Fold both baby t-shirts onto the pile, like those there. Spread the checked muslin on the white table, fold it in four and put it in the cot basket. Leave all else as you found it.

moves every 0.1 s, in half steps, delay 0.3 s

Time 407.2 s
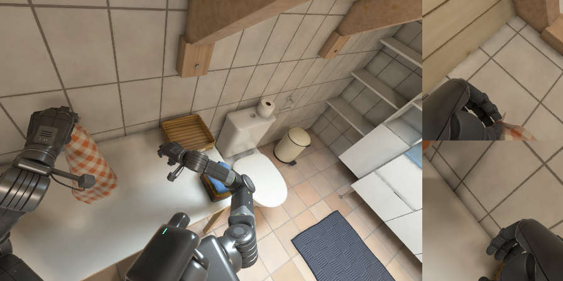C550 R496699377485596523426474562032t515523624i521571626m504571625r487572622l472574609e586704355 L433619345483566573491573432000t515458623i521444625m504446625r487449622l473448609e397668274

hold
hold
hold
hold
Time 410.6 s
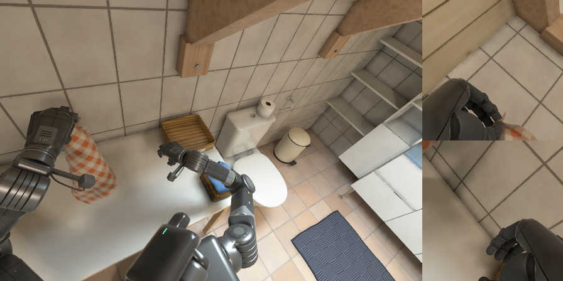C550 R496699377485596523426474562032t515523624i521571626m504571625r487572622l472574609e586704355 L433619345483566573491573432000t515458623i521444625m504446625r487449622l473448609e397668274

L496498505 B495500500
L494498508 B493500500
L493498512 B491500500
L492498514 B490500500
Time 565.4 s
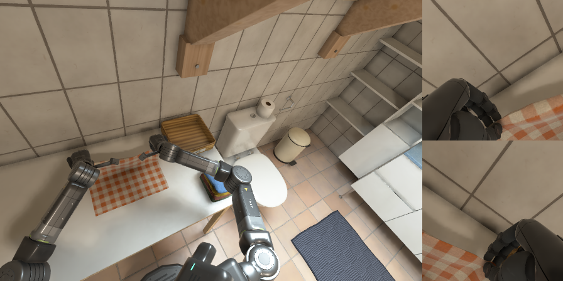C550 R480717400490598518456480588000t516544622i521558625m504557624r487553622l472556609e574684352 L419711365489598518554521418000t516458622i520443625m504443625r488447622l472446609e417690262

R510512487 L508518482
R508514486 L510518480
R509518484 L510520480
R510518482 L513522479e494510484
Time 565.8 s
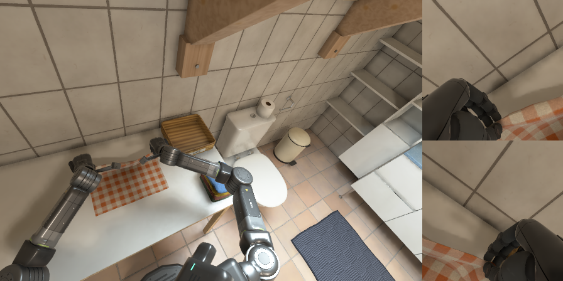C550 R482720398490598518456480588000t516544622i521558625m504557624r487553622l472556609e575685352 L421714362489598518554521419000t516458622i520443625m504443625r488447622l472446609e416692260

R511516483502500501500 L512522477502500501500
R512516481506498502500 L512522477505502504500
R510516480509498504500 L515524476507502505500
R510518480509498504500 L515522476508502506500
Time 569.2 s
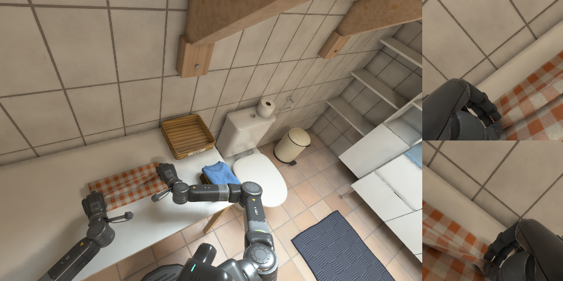C550 R492739380478589540456454577000t516544622i521558625m504557624r487553622l472556609e593700345 L433739339478589540544545422000t516458622i520443625m504443625r488447622l472446609e414709233

L505502493
hold
hold
R501498498
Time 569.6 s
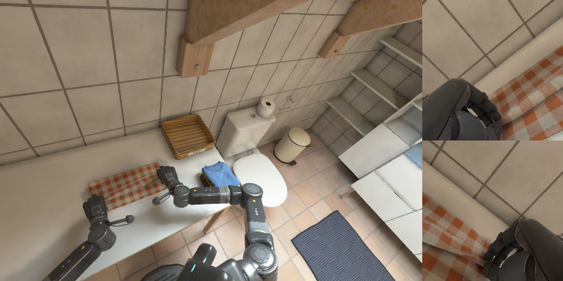C550 R493741378478589540456454577000t516544622i521558625m504557624r487553622l472556609e594702344 L435741337478589539544545422000t516458622i520443625m504443625r488447622l472446609e414711231

R501498498498500499500
R501496498494500498500t500502499i499496499m500499500r500501500l500501500 L501498498494500498500t500497499i500504499r500499500l500499500
R501494498489500495500t499495501i499500500m500502500r500506500l500505500 L501496498490500494500t500504501i500499500m500498500r500494500l500494500
R501494498486500492500t499489502i500504501m500505501r500509500l500507500 L500494500486500492500t499510502i501496501m500495501r500492500l501493500
R500494500486500492500i500504501m500504501r500507500l500506500 L500494500486500492500r500493500l500493500
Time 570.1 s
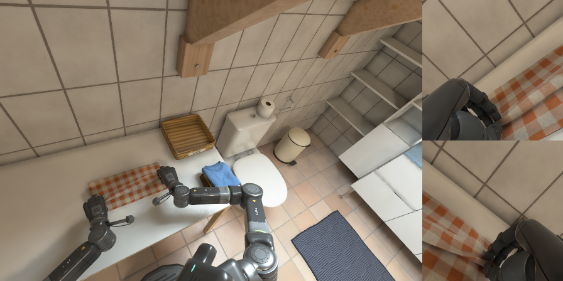C550 R493741378478589539456455578000t516544622i521558625m504557624r487553622l472556609e594702344 L435741337478589539544545422000t516458622i520443625m504443625r488447622l472446609e414711231

R500494500486500492500t500488502i501507501m500507501r500508500l500508500 L500494500486500492500t500511501i500492500m500493500r500492500l500492500
R500492500486500492500t500496501i500502500m500502500r500502500l500503500e491478511 L500492500486500492500t500504501i500497500m500498500r500497500l500496500
R499490502484500491500t500494500i500505500m500505500r500505500l500505500 L500490500482500490500t500505500i500495500m500495500r500494500l500494500
R498488504480500491500t500499500i500501500m500501500r500501500l500501500 L499486502481500488500t500502500i500498500m500498500r500497500l500497500
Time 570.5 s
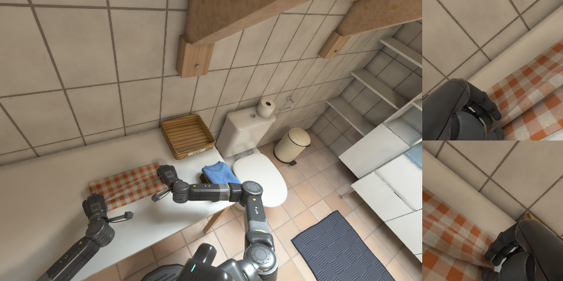C550 R493741377483594530454465582012t515534624i521561626m504561625r487561622l472563609e593700345 L435741337483594530546535418012t515467624i521439626m504439625r487440622l472438609e413709233

R496486505476500490500t500496500i500505500m500504500r500504500l500504500 L498486504480500485500t500504500i500496500m500496500r500495500l500495500
R495482507476500490500t500498500i500502500m500501500r500502500l500502500 L498484506480500485500t500502500i500498500m500498500r500498500l500498500
R493482506478500491500t500496500i500504500m500504500r500504500l500504500 L499482508480500485500t500504500i500496500m500496500r500497500l500497500
R493484506478500491500t500498500i500501500m500501500r500501500l500502500 L500484506480500485500t500502500i500498500m500498500e498476532
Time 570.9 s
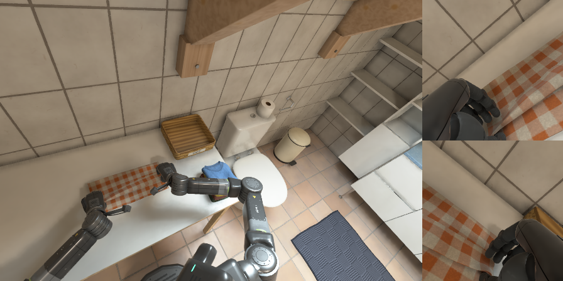C550 R493739378489598518452479585022t515528624i521565626m504565625r487566622l472567609e591695347 L435739337491598518548521415022t515472624i521434625m504434625r487434622l472432609e412706237

R491488507480498491500t500497500i500503500m500503500r500503500l500503500 L500488506482500486500t500503500i500498500m500498500r500498500l500497500
R491492507482498492500 L499492508483502489500i500499500
R488496508483500493500 L500496511485502489500
R487496510485500494500 L498498510487500490500
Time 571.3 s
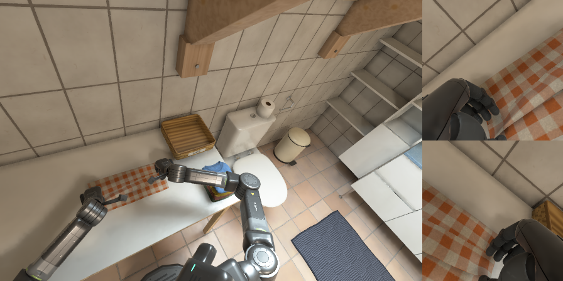C550 R492737379496600501451497587028t515525625i521569626m504568625r487569622l472571609e586691349 L435737338501600504550503413029t515475624i521431625m504431625r487430622l472429609e412702243

R485498511484500496500 L499498513489500491500
R483498510484500496500 L498498514489500491500
R482498512487498495500 L498496514489502491500
R482498512489498495500 L498498514490502492500
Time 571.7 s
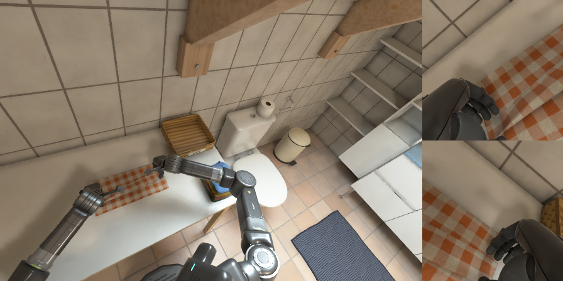C550 R489736380501599489450510586032t515523624i521571626m504570625r487571622l472573609e580689351 L435736340509599493549490413031t515477624i521430625m504430625r487430622l472427609e413699248

R489498506493500497500 L501498509494500493500
R496498500
hold
hold
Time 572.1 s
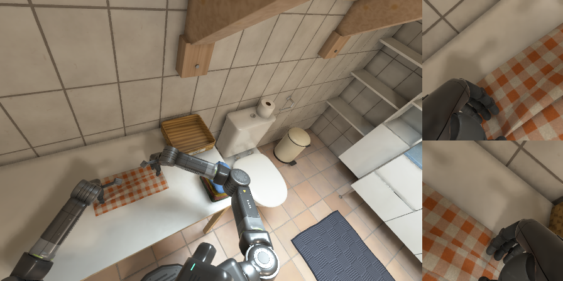C550 R485736382505598479450521584032t515523624i521571626m504570625r487571622l472573609e572688351 L434736343516598485547479414031t515477624i521430625m504430625r487430622l472427609e415698254

R502500496 L501502498
R502504496 L501506498
R502508494 L502508496
R504510495e504500500 L502508496
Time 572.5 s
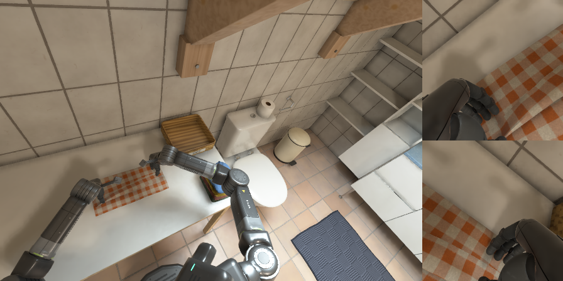C550 R485736382505598479451521584032t515523624i521571626m504570625r487571622l472573609e572688351 L435736343516598485547479414031t515477624i521430625m504430625r487430622l472427609e415697254

R505510493 L502508494
R505506493 L503508493
R505506489 L506506492
R505504487 L506506492
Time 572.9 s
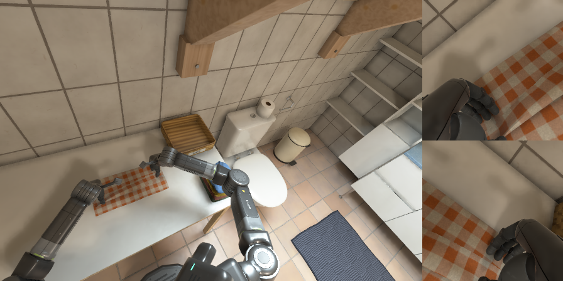C550 R485738382505598479451521585032t515523624i521571626m504570625r487571622l472573609e572688351 L435738343516598485547479414031t515477624i521430625m504430625r487430622l472427609e415698254

R507504488 L506502492
R508500486 L506500492
R510498482 L507498488
R513498479 L506498485
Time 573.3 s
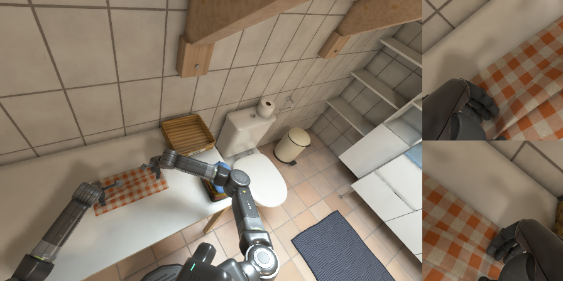C550 R486740380505598479451521585032t515523624i521571626m504570625r487571622l472573609e574689351 L435740341516598485547479414031t515477624i521430625m504430625r487430622l472427609e415699252

R516498477 L508498482
R518498473 L510498480
R518498473 L510498480
R518500473 L510498480
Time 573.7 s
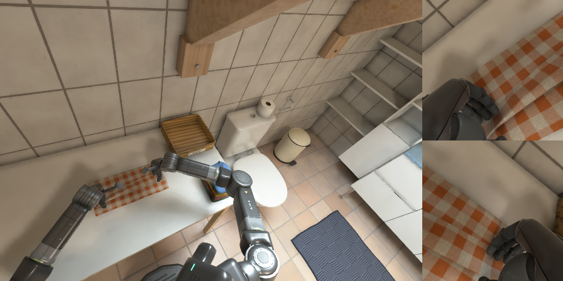C550 R489740376504598479451520585032t515523624i521571626m504570625r487571622l472573609e577690350 L437740339516598486547479414031t515477624i521430625m504430625r487430622l472427609e414700250

R516498472 L510498480
R518498473 L510498480
R515498474 L509500480
R515500474 L510500480
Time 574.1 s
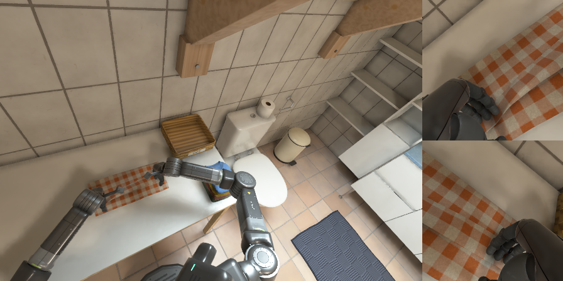C550 R492740371504598479451520585032t515523624i521571626m504570625r487571622l472573609e581690350 L439740335516598486547479414032t515477624i521430625m504430625r487430622l472427609e414701248

R515500474e517496501 L510498480
R517498475 L510496482e493496491
R515496476 L508498482
R515498476 L508498482
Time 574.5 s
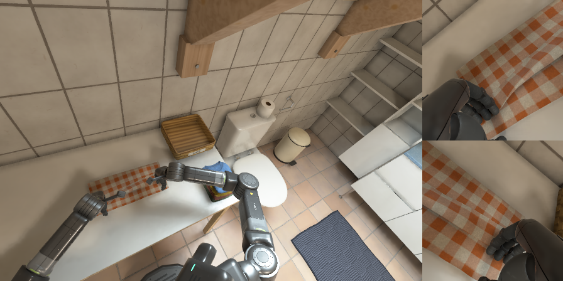C550 R495741366504598479451520585032t515523624i521571626m504570625r487571622l472573609e584691350 L441741331516598486547479414032t515477624i521430625m504430625r487430622l472427609e413701245

R514500478 L510500482
R512498481 L509498484
R511498483 L508498486
R511498485 L507498488
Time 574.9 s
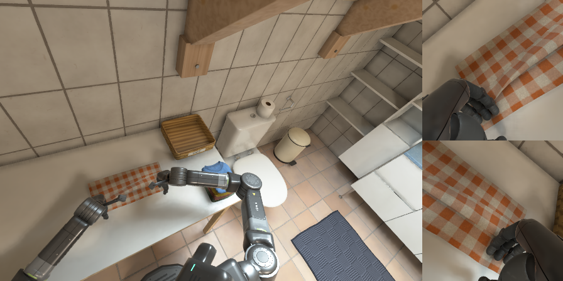C550 R498741361504598479451520585032t515523624i521571626m504570625r487571622l472573609e588691349 L442741328516598486547479414032t515477624i521430625m504430625r487430622l472427609e412701243

R508496486 L505496487
R505492487 L506492490
R505490489 L506490492
R506488492 L506488492
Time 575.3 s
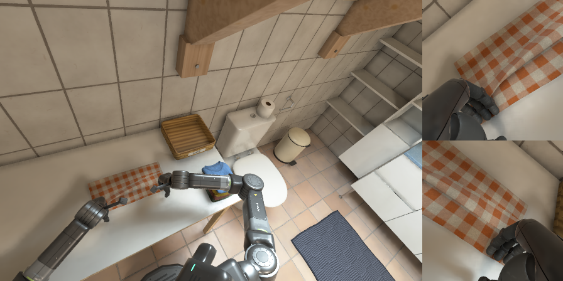C550 R500740357504598479451520585032t515523624i521571626m504570625r487571622l472573609e590691349 L444740325516598486547479414032t515477624i521430625m504430625r487430622l472427609e411702241

R505488493 L504486491
R502488494 L503488493
R502492496 L502492496
hold
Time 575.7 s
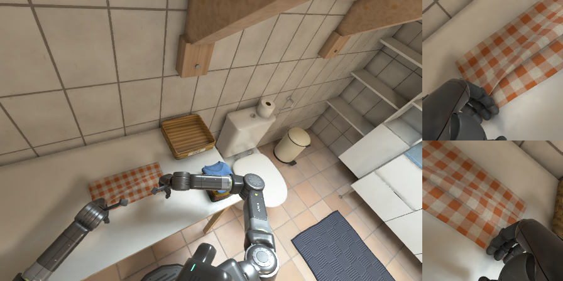C550 R501739356505598479451521585032t515523624i521571626m504570625r487571622l472573609e591691349 L444739324516598486547479414032t515477624i521430625m504430625r487430622l472427609e411701241

hold
hold
R499492502 L502494501
R498488506 L502490505
R494486510 L504486512
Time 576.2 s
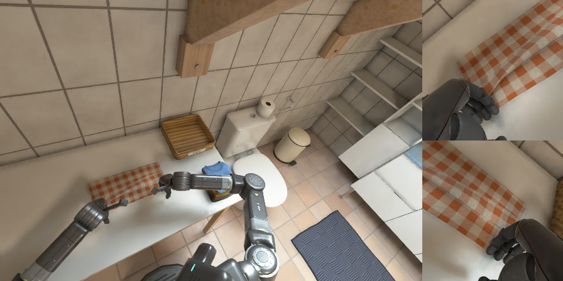C550 R501738355505598479451521584032t515523624i521571626m504570625r487571622l472573609e591690349 L445738323516598485547479414032t515477624i521430625m504430625r487430622l472427609e410701240

R490488513 L504486517
R486488518 L505488524
R482490523499498502500t500501500i500498500m500499500r500498500l500499500 L505490530502502501500t500499500r500501500l500502500
R474494530504494506500 L508494542508506501500t501495500i500502500m500501500
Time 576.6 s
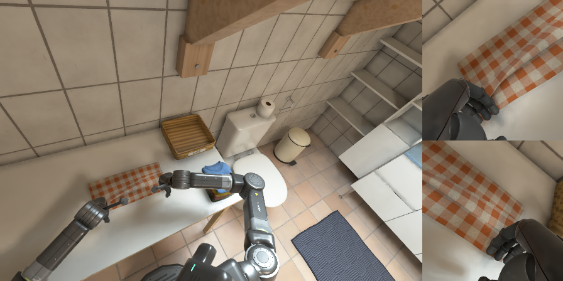C550 R501736357505598479451521585032t515523624i521571626m504570625r487571622l472573609e590690349 L445736324516598485547479414032t515477624i521430625m504430625r487430622l472427609e411700242

R465496542509490510500t500503500i500497500m500497500r500497500l500497500 L509496556514510504500t500498500m500502500r500502500
R454498552512488514500t500505499i500497499m500499499 L515498573516512503500t500497500m500501500l500502500
R446500562513486516500t500502500i500497500m500498500r500497500e471500501 L516498587518514503500t500493498i500504499m500503499r500503500l500503500
R442500565513486516500t500503500i500497500m500499500r500498500l500498500e467500501 L518500592519514501500t500499500i500501500m501500500
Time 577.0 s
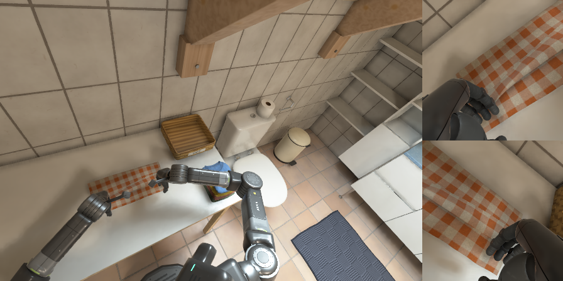C550 R497735362503598479449519584030t515524624i521569626m504569625r487570622l472572609e587689350 L446735331516598487546481413030t515475624i521430625m504430625r487430622l472428609e413700247

R447498560513486516500t501506499i500496499m500498500r500498500l500497500e467502501 L516500587519512501500t500497500i500502500m500501500r500503500l500503500
R456502547512488514500t500499500i500499500m499500500 L513502566518512503500t500502501m500501501
R472502531510490513500t500503500i500498500m500499500r500499500 L509502545518512503500t501500500m500501500
R485504515509492510500t500499500i500501500m500498500 L506504522513508501500t500495499i500503500m500502500
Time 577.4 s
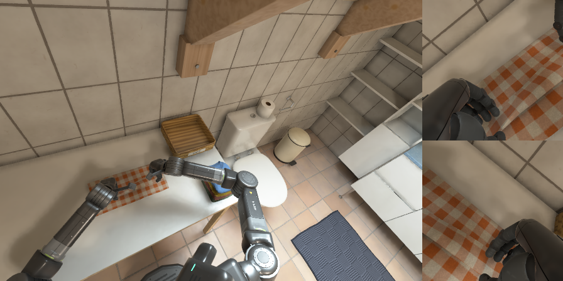C550 R484735376494599488438506579023t515528624i521565626m504567625r487566622l472569609e580690350 L449735351514599499536494407022t515470624i521434625m504432625r487433622l472431609e420701259

R496508505t500502500i500499500m500499500 L501508507508504501500t499500500i500499500m500501500
R500512500t500499500i500501500m500498500 L500512500t500496499i500502499m500502499
R501514498 L501514498t500503501i500500501m500502500
R501508498m500499500 L501508498t500498500i500502500m500501500
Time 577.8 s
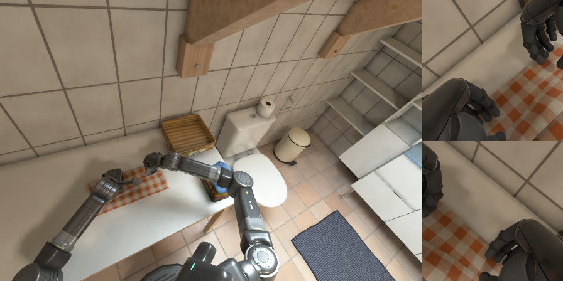C550 R478736382488599493433497574019t515530624i521563625m504566625r487565622l472567609e578691350 L451736360512599507530503405021t516470624i521435625m504433625r487435622l472433609e422702261

R501502498 L501502498t501494498i500504499m500501499
Lt500502500i500500499m500500501
Lt500504501i500499501m500500501
R501500498 Lm500500501
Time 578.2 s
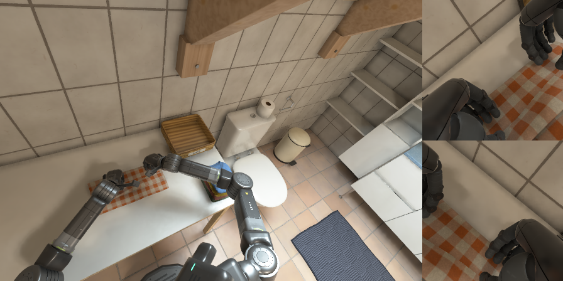C550 R478739383487599494433496574020t515530624i521564625m504564625r487565622l472567609e578692350 L451739361512599508529505404018t515469624i521436626m504436625r487435622l472433609e422703260

R501506498 L501506498
R501514498 L501514498
R501514498 L501516498
R501510498 L501512498e498498499
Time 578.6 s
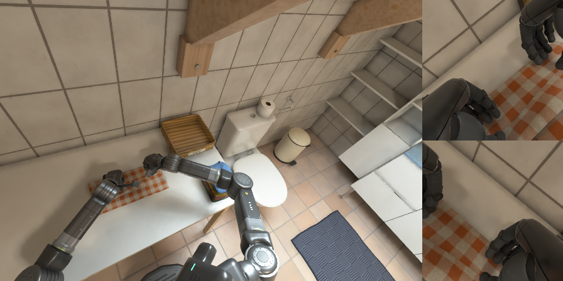C550 R478739383487599494433496574020t515529624i521564625m504564625r487565622l472567609e578692349 L451739361512599508529505404019t515470624i521436626m504436626r487435622l472433609e422703260

R501504498 Le498496499
R502502496t500497500i500502500m500503500r500502500l501502500 Lt500502500i500498500m500498500r500498500l501499500
L500498496
R502498494t500497500i500503500m500503500r500503500l500503500 Lr500499500
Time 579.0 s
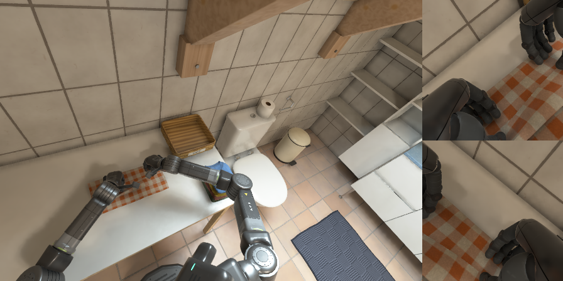C550 R478742383487599494433496574020t515529624i521564625m504564625r487565622l472567609e578694349 L451742361512599508529505404020t515471624i521436626m504436626r487435622l472433609e422704260

R505496493t500497500i500504500m500503500r500503500l500504500 L500498494498500499500t500504500i500497500m500497500r500498500l500497500
R505498493498498499500t500497500m500503500r500503500 L502498494t500503500m500498500l500498500
R505498493t500495500i500504500m500504500r500504500l500504500 L502496494t500506500i500496500m500497500r500496500l500496500
R504498495t500497500 L502498494i500498499r500498500l500498500
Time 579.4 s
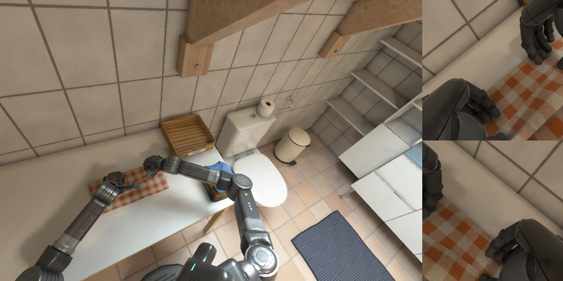C550 R478742382487599494433496574025t515527624i521566625m504567625r487567622l473569609e578694349 L450742360512599508529505404023t515472624i521434626m504434626r487433622l473432609e422704259

R505498493t500495500i500505500m500505500r500505500l500505500 L500498494t500505500i500496500m500496500r500496500l500496500
R505496493t500497500i500503500m500503500r500503500l500503500 L502498494t500501500i500498500m500498500r500498500l500498500
R505496493t500493500i500505500m500505500r500505500l500505500 L503498493t500504500i500496500m500496500r500496500l500496500
R504498495t500496500i500502500m500502500r500502500l500502500 L503498493498500499500r500498500
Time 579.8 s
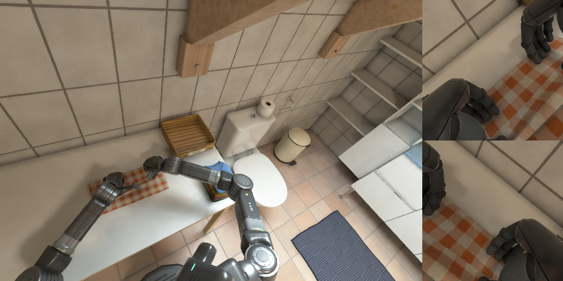C550 R479742381487599493432497574033t515523624i521571625m504571625r487572622l472573609e579694349 L451742359512599507529504404031t515477624i521431626m504431626r487430622l473428609e422704259

R504498495498500499500t500494500i500505500m500505500r500505500l500505500 Lt500506500i500496500m500496500r500496500l500496500
R505498493t500498500i500502500m500502500r500502500l500503500 L502498494i500498500r500498500l500498500
R505496493t500493500i500506500m500505500r500506500l500506500 L502498494t500504500i500496500m500496499r500496500l500496500
R505498493t500497500i500502500m500502500r500502500l500502500 L501498492i500498500m500498500
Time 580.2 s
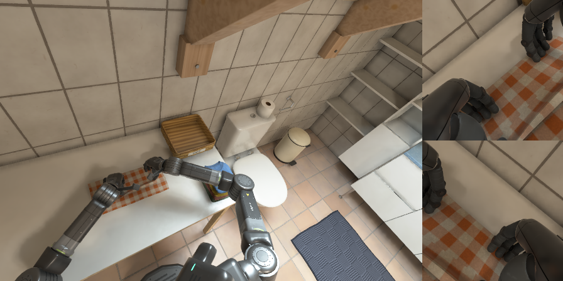C550 R480742380487599493432497574044t515517624i521576625m504576625r487577622l472578609e580694349 L451742358512599507529503404038t515480624i521427625m504427626r487426622l473425609e422704258

R505496493t500494500i500506500m500506500r500506500l501503500 Lt500504500i500496500m500496500r500496500l500496500
R505498493t500498500i500502500m500502500r500502500l500501500 L500498494t500502500m500498500
R504498495t500495500i500506500m500506500r500506500l500506500 L502498494t500504500i500496500m500496500r500496500l500496500
R504498495t500498500i500502500m500502500r500502500l500503500 L502498494t500502500i500498500m500498500r500498500l500498500
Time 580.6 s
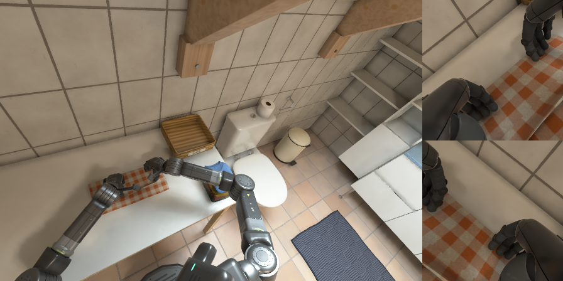C550 R481742379488599492432498574053t515512624i521581625m504581625r487581622l472584609e581694349 L451742357512599507529503404046t515484624i521423625m504423625r487422622l473420609e421704258

R505498493501500498500t500494500i500506500m500506500r500506500l500505499 L502498494t500505500i500496500m500496500r500496500l500496500
R505498493t500498500i500501500m500501500r500501500l500501500 L501498492i500498500m500498500r500498500l500498500
R505498493t500494500i500506500m500506500r500506500l500505498 Lt499507500i500496500m500496500r500496500l500497500
L502498494t499505500l500498500
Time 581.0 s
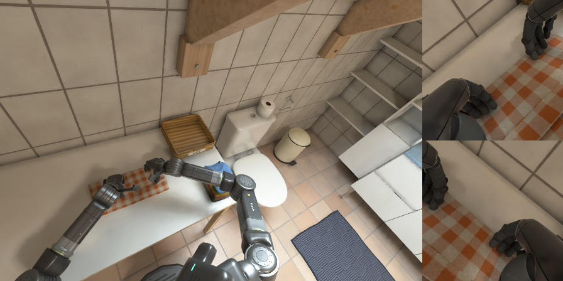C550 R482742379488599492432498574062t515508624i521586625m504586625r487586622l472589609e582694349 L452742357512599507529503404053t515487624i521419626m504419625r487419622l473416609e421705257

R502498496 Lt500503500
Lt500500501
Lt500498500
hold
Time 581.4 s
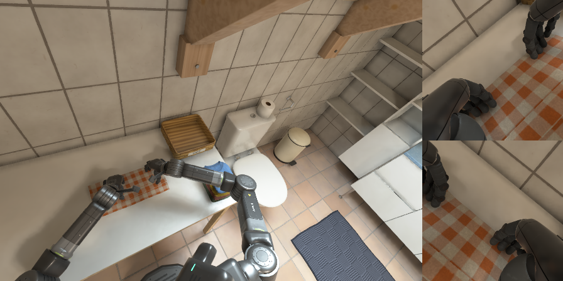C550 R483742378489599492432498574073t515503624i521591625m504591625r487591622l473591609e583694349 L452742356512599507529503404062t515493624i521416626m504415625r487415622l472413609e421705257

R501496498 L499496497i500501500m500501500r500502500l500502500
R501492498 L501492498t500494500i500504500m500503500r500507500l500507500
R501488498 L501488498t500491500i500506500m500504500
R501484498 L501484498t500501500i500499500m500499500r500498500l500497500
R501482498 L501484498i500496500
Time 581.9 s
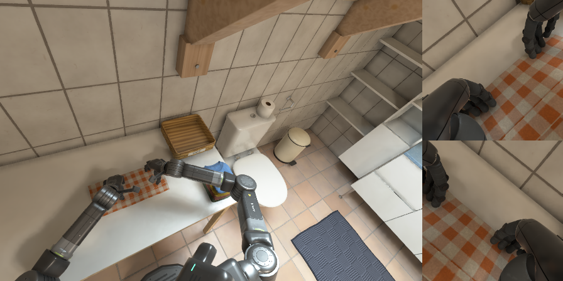C550 R483742378489599492432498574075t515502624i521592625m504592625r487593622l473590609e583694349 L452742355512599506529503404061t515492624i521415626m504415625r487415622l472414610e421705257

R501482498 L501482498
R501482498 L501482498
R501484498 L501482498
R501486498 L501486498
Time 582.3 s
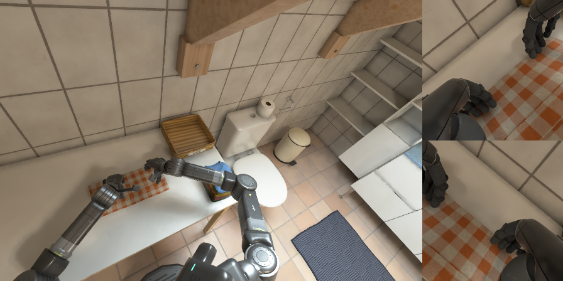C550 R483739378489599492432498574075t515502624i521592625m504592625r487593622l473590609e583693349 L452740355512599507529503404060t515490624i521416626m504415625r487416622l472413610e420704257

hold
hold
R501498498
hold
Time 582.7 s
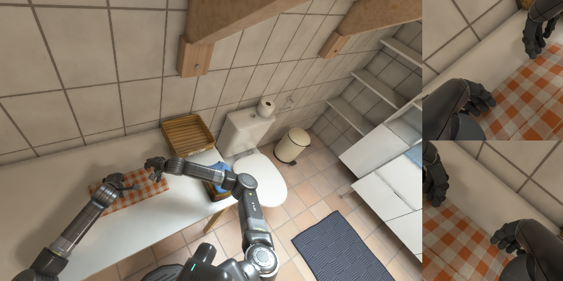C550 R483737378489599492432498574075t515502624i521592625m504592625r487593622l473590609e583692349 L452737355512599507529503404061t515491624i521415626m504415625r487415622l472412610e420703257

hold
R502498496500502500500t500501500i500498500m500499500r501498500l499502499 L498498495497498501500t500499500i500501500m500501500r500501500l500501500
R503498493501504498500t500504500i500497500m500497500l499500500 L494498489499496502500t500497500i500502500m500503500r500502500
R506500492502506496500t500505500i500499500m500499500r500496500 L493498486499494502500t500495500m500501500l500502500
R506500490503506497500t500509500i500497500m500498500r500494500l500499500 L490500483498492504500t501491500i500504500m500502500r500504500l500504500
R507500488503506497500t500504500i500495500m500496500r500497500l500499500 L491500481498490504500t500497500i500504500m500503500
R509500489503508497500t500505500m500495500r500496500l500499499e501496503 L490502478498490506500t500497500i500502500r500504500l500504499
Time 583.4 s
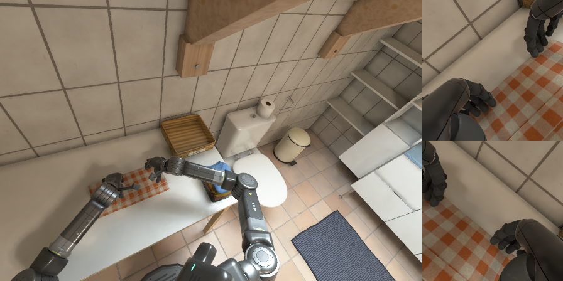C550 R483737377489599493433498575073t515503624i521591625m504591625r488591622l473589609e583692349 L451737355512599506531502405060t515491624i521415626m504416625r487416622l472413610e420703257

R507500488503508497500i500495500m500495500r500496500l499501499 L490500478498490506500i500502500l500500499
R509500489504508495500t500504500i500495500m500495500r500496500l499499499 L487500479498488506500r500504500l500504500
R508500486504508495500t500504500i500495500m500495500r500495500l499498498 L487500479498488504500t500494500i500504500m500502500
R508500486503508497500t500504500i500495500m500495500r500495500l499497498 L488502478498490504500t500496500i500504500m500505500r500505500l500506500
